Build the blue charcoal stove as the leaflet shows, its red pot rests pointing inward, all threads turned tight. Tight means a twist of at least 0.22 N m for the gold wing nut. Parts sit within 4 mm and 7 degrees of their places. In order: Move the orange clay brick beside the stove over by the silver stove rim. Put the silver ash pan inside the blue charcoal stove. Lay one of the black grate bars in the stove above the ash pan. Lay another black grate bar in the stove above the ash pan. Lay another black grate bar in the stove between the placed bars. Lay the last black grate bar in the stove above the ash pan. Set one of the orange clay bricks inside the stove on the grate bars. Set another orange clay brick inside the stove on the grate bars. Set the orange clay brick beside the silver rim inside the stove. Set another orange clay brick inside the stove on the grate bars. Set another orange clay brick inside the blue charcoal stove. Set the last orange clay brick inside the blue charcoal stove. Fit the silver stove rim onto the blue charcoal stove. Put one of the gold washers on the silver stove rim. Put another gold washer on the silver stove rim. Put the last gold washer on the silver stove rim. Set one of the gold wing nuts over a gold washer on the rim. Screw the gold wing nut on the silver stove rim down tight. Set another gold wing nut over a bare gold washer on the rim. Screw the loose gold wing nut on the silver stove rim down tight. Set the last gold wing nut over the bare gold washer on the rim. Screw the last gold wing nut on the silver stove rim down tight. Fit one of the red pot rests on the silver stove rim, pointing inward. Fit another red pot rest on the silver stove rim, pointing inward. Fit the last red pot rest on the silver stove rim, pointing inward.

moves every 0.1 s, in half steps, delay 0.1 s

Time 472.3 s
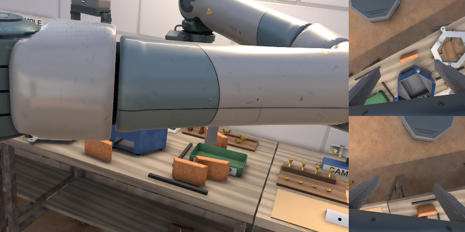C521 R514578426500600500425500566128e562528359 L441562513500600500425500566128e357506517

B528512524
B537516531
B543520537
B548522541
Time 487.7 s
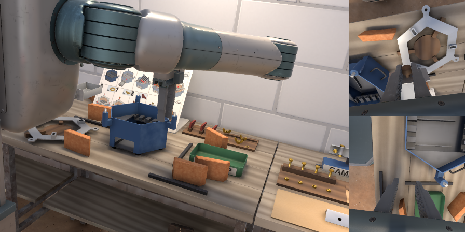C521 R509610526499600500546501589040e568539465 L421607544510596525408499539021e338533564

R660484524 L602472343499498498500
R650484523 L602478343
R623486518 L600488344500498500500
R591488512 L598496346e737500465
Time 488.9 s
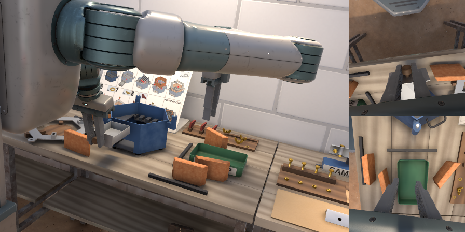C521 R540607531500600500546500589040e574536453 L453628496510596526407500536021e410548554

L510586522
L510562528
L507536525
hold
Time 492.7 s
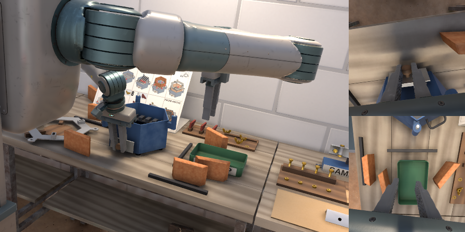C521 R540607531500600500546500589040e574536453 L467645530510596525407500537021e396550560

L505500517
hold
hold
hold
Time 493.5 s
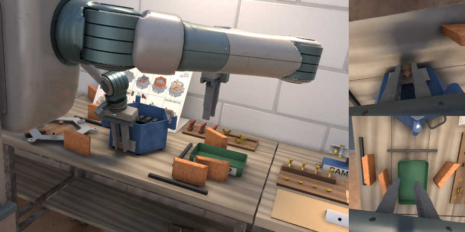C521 R540607531500600500546500589030e574536453 L468645533510596525407500537035e396549560

hold
L498488501
L494466493
L492430488
L491390484
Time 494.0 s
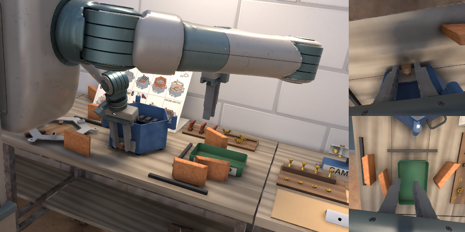C521 R540607531500600500546500589030e574536453 L468644533510596526407500537036e396548560

R489500491 L490358486
R475508476500498500500 L488338493500500500500e483382515
R454522453500496500500 L472340504498500501500
R431536430500494500500 L449356516496500501500
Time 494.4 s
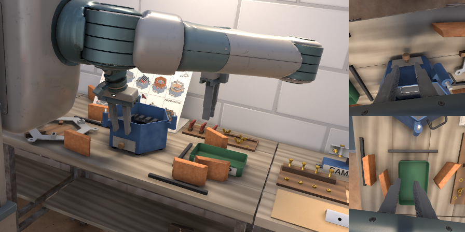C521 R539607530500600500546500589030e574537453 L467625531511596526407500537036e395536562

R410548409500494500500e507524473 L417390531492500502500
R396556394500492500500e506528476 L384430547490498503500
R390560387500492500500e503532481 L360470558489498505500
R386562382500490500500 L345500562489498505500
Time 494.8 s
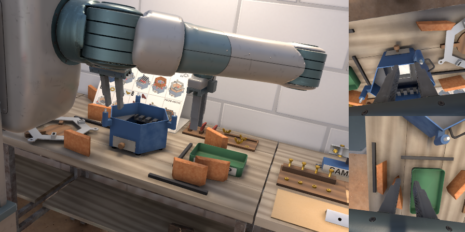C521 R525615516500600500543500590030e575541448 L454605536510597523407501536036e374520566

R395564390498492501500 L341524563489498505500
R409568403498492501500 L340540565489498505500
R432570428 L341550563489498505500e314530475
R456568454501496502500 L339556563489498505500e323528462
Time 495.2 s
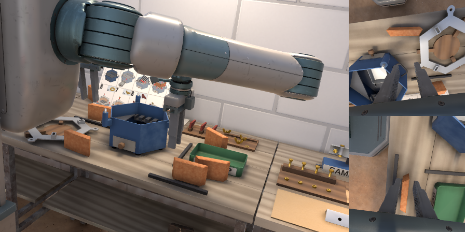C521 R511624501501600500539500592030e575547447 L433607545508598518407501536036e352522566

R477554475 L341556563491498505500e331528452
L341556563491498505500e341528443
R494514493 L341556563491498505500e349522436
L343556562489498505500
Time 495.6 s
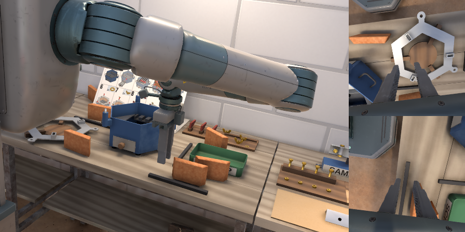C521 R505634495500600500538500593030e574553447 L409616556505599512406501535036e324527560

L341556563489498505500
R499500498 L342556565489498505500
L345554564491498505500
L353552560491498505500
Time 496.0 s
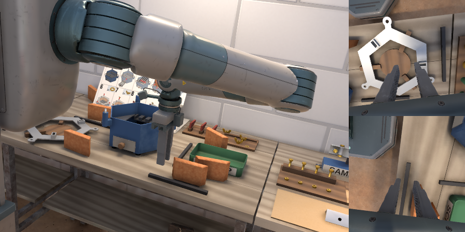C521 R505634495500600501538500593030e573553447 L384625566503600506406501534036e303530549

L371544550493498504500e446508457
L397536539495498504500
L431522528
L463510515
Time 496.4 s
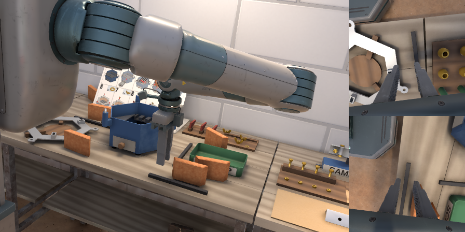C521 R505634495500600500538500593030e574554447 L363633575501600500406501533036e292532541

hold
hold
hold
hold
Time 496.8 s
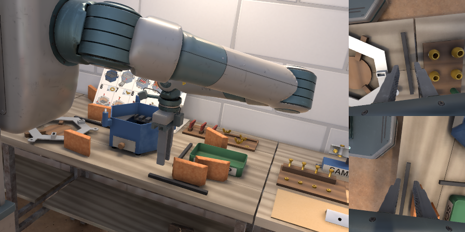C521 R505634495500600500538500593030e574554447 L358635577500600500405500533036e290532539

hold
hold
R503500497 L503498497
hold
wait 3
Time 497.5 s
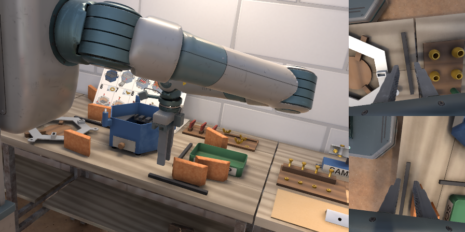C521 R505635495500600500537500593030e574554446 L359635577500600500405500533036e291532539

L500518500500500500494
L498540501
L498564501
L498574501500502500500
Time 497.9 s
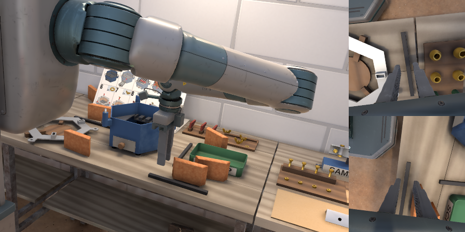C521 R505635495500600500538500593030e574554446 L359638578500600500406500533030e291533540

L499566498
L499552498
L499530496
hold
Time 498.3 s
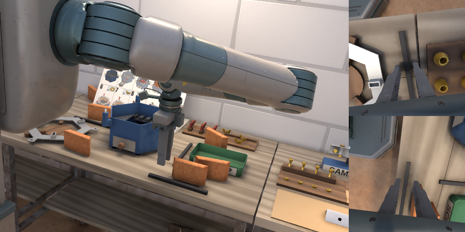C521 R505635495500600500538500593030e574554446 L359648578500600500406500534030e294537542

hold
L501500498
hold
hold
L502498499500500500470
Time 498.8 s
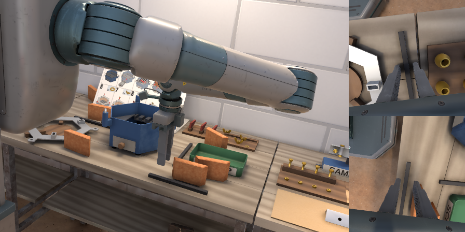C521 R505635495500600500538500593030e574554446 L359650578500600500406500534030e294538542

hold
L499498498
hold
R499510498 L501484498
R498530499 L503462497
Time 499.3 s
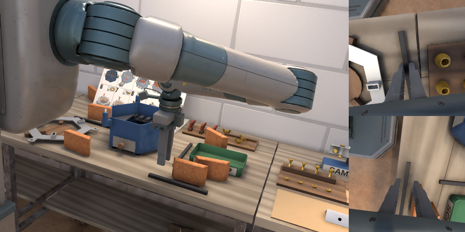C521 R505635495500600500538500593030e574554446 L359650578500600500406500533011e295538542

R497552497e490522507 L522438496
R497570497 L549422490
R499572498500500500500 L587418486
R499562498 L623422480e572470557
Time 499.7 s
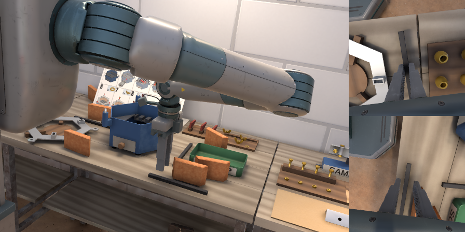C521 R505641495500600500538500593030e573556447 L361643577500600500406500533011e294536542

R501542498 L649428477
R501522498 L661432474500502500500
L665434473
L667434472500502500500
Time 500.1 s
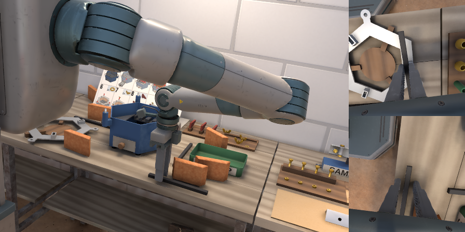C521 R505649495500600500538500593030e572561447 L385630574500600500406500534011e311531554

R499500498 L669436472e644472564
L669436472500502500500
L669436472
L669436472
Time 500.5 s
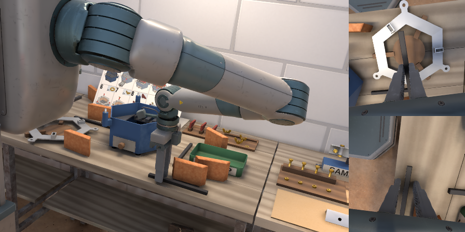C521 R505650495500600500537500593030e572561447 L408622570499600500406499534011e328527561

L669434472501502498500
L667434474e661472520
L667438472501502498500e658470510
L665444473
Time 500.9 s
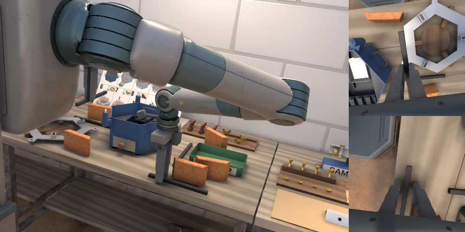C521 R505650495500600500538500593030e571561447 L437611566499600500406499535011e358522567

L651470475499502498500
L631504478
L597536483
L565554488502502499500
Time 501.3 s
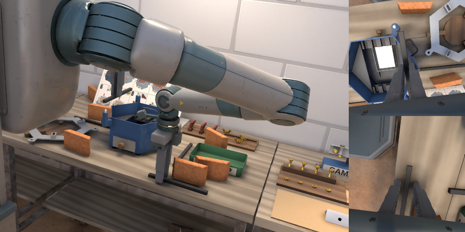C521 R505650495500600500537500593030e571561447 L459607562499600499407500536011e375521566

L535548492
L515532496
hold
hold
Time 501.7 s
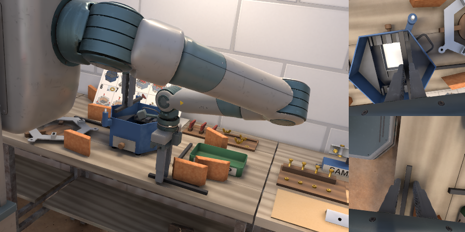C521 R505650495500600500537500593030e571561447 L467614561499600500407499537011e385526565

hold
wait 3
L496496499
R496496499 L494496500
hold
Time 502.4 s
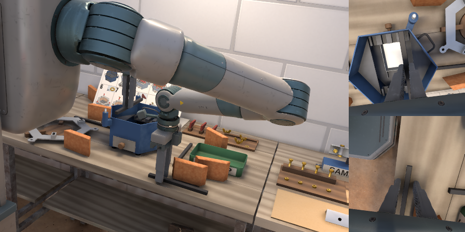C521 R505650495500600500538500593030e572561447 L467615561499600500407499537011e385527565

hold
hold
hold
L495504497499500498500
L495514497
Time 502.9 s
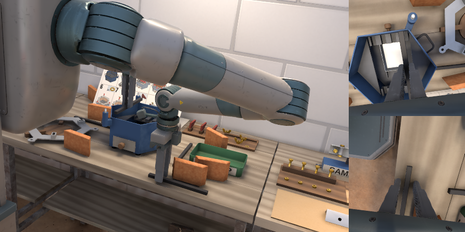C521 R505650495500600500537500593030e571561447 L467615561499600500407499537011e385527565

L493528498501502498500
L496540499
L496556499
L498566499
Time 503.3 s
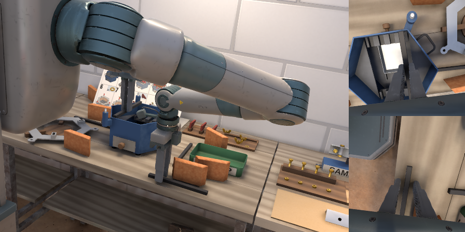C521 R505650495500600500538500593030e571561447 L467620561500600500407500538011e384529565

L498562499
L498550499
L498532501
L499520498
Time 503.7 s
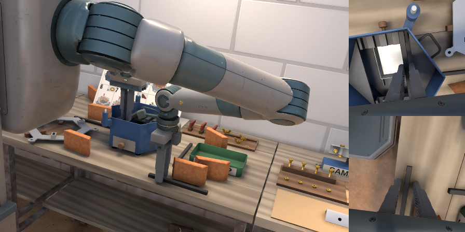C521 R505650495500600500538500593030e571561447 L467630561500600500407500538011e385536564

L499510498e508506498
L499508498e508504498
L499510498e508504498
L498514499
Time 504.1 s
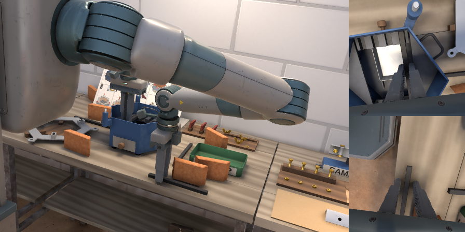C521 R505649495500600500538500593030e571561447 L467632561500600501407500538011e386537564

L498512499
hold
hold
hold
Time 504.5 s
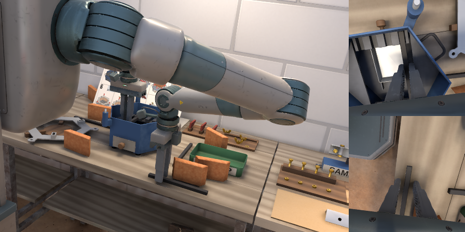C521 R505650495500600500538500593030e571561447 L467634561500600500407500538011e386538564

R498498499499500498471 L498500499500500500510
L498500499500500500503
hold
hold
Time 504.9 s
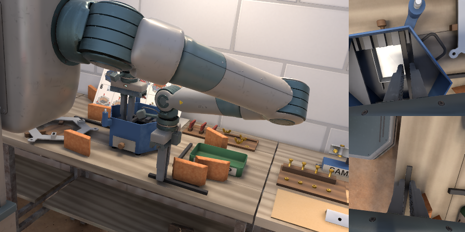C521 R505650495500600500538500593011e571561447 L467634561500600500407500538014e387538564

R498494501 L496494499
R498474501 L496476499
R496444501500498500500 L494452502
R494400508500492500500 L486416510
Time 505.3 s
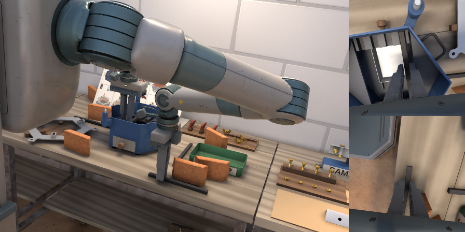C521 R505648495500600500538500593011e571561447 L467633561500600500407500538014e386538564

R488370516500484500500 L472390520
R478366533499470498500e499428550 L452388538
R466378551499454498500e487432572 L431404557
R456394572499434498500e474436592 L405430578
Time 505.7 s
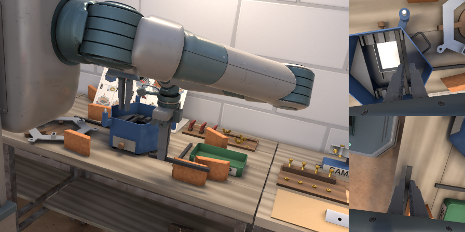C521 R502628500500600500525500597011e572550453 L461616566500600500407500538014e378527566

R446404590500418500500e460440604 L391448593
R440410600500408500500e448444612 L384462597
R438412604500404500500e442440612 L388470591
R436416607500404500500 L409476575
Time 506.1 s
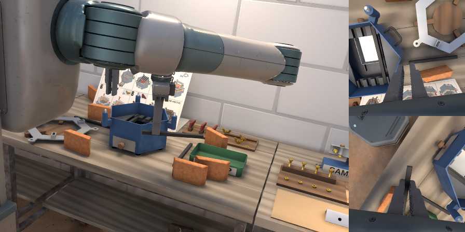C521 R494614515500600500479500598011e566541469 L445609581501600500407500538014e362523567

R436428607502404499500 L430482555
R436460607502402499500 L457488533
R438494606502402499500
R443524601502408499500
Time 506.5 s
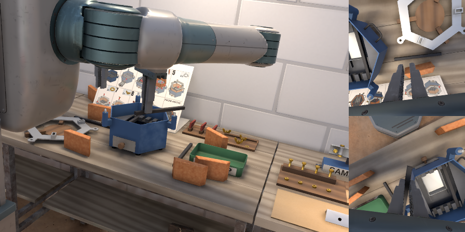C521 R486606530500600499438500578011e558535481 L436607588501600500407501538014e355522567

R448540589502418499500
R459546569502436499500
R472542547504454499500
R485530527504474499500
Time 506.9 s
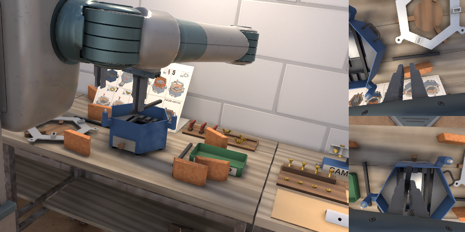C521 R478612544500600499411500545011e547538493 L436607588500600500407500538014e355522566

R493516510
hold
hold
hold
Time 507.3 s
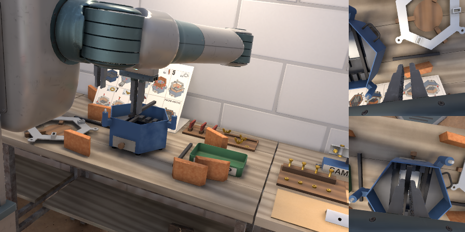C521 R477615546500600500407500538011e544540495 L436607588500600500407500538014e355522566

hold
hold
L501498498
R501496498 L503498497
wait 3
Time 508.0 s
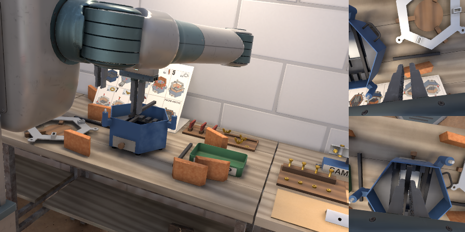C521 R477615546500600500408500538011e544540495 L436607588500600500407500538014e355522567

hold
R499506498502498499500
R499516498
R499530498
R499540498
R499556498
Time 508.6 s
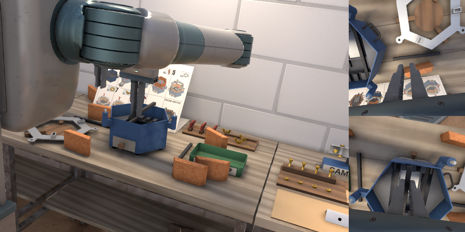C521 R477617546500600500407500537011e544541495 L436607588500600500407500538014e355522567

R499568498
R501566496
R501554498
R499540498
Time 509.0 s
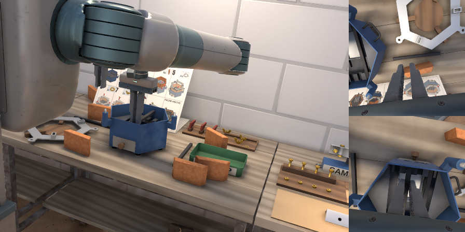C521 R477627546500600500407500537011e543547495 L436607588500600500407500538014e355522567

R499530498
R499522498
R499516498
hold
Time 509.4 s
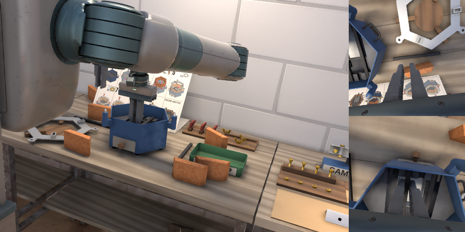C521 R477633546500600500407500537012e543551494 L436607588500600500407500538014e355522567

hold
hold
R499500498500500500510 L499498498500500500516
R499500498500498500505
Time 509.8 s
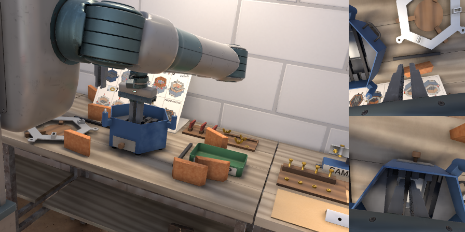C521 R477634546500600500407500537011e543551494 L436607588500600500407500538014e355522567

hold
hold
R501494498 L499498496500498500500
R501474498 L501504498500488500500
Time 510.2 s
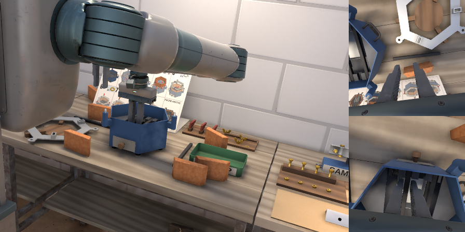C521 R477634546500600500407500536016e543551494 L436607588500600500407500538030e355522566

R505448496 L501510498500472500500
R517414493 L502520501501452502500
R536390486 L504528501501434502500
R564394476 L505534503500420500500
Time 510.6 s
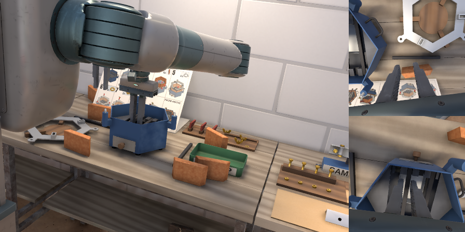C521 R478626546500600500407500536016e544548494 L436609589500600500403500522030e356523567

R593416468500498500500e569442441 L507538502500410500500e517516501
R621450458 L507540504502406499500
R639482453500496500500 L509540504502404499500
R637520454 L507540504500402500500
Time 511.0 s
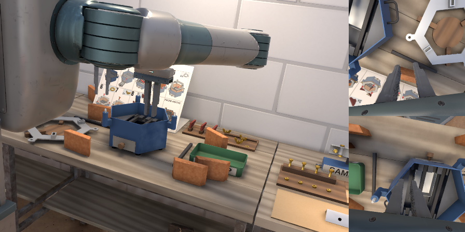C521 R492614541500600501407500536016e554538486 L437615589500600500403500475030e358525567

R623556457498496501500 L507540504500402500500
R606586462 L505542505500402500500
R591604469 L505544505502406499500
R570596474499498498500 L504548505502418499500
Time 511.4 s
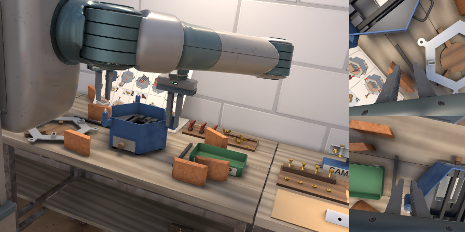C521 R512622535499600500406499534016e565541471 L439622590499600499429499430030e360529567

R551576482 L505552503502432499500
R530546488 L502558499500454500500
L500556500
L498542499500488500500
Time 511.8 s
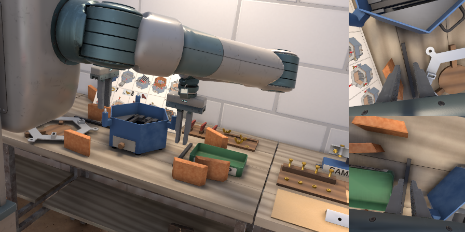C521 R520634532500600500406500533016e567547464 L440631591499600500458500409030e363534567

L498524499
R499500498
hold
R499498498
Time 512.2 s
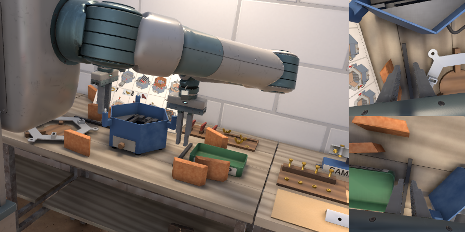C521 R520635532500600500406500533016e568547464 L440635591499600500461499408030e364537567

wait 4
R496496499 L498498499
hold
hold
R498498501
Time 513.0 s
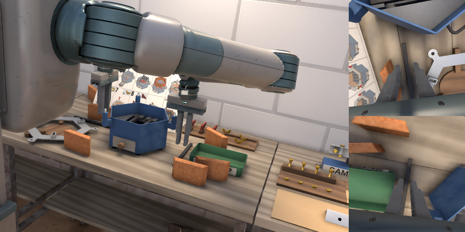C521 R520635532500600500406500533016e568547464 L440635591499600500461499408030e364537567

hold
hold
hold
L498518499501500498500
L496540501
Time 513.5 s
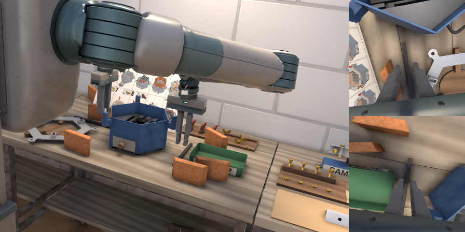C521 R520635532500600500406500533016e567547464 L440635591499600500461500408030e364537567

L496562501e513536496
L498572501
L498564499
L498552499
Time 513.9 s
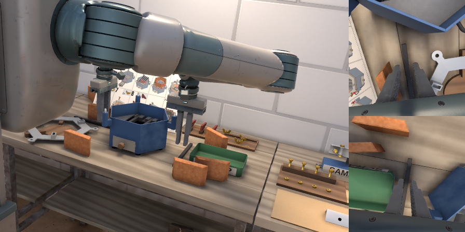C521 R520635532500600500406500533016e567547464 L439644591500600500461500408030e364542566

L498530499
hold
hold
hold
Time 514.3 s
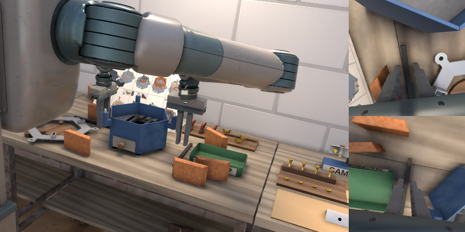C521 R520635532500600500406500533016e567547464 L439650591500600500461500408030e366546566

hold
R499498498500500500514 L499498498500500500470
hold
hold
hold
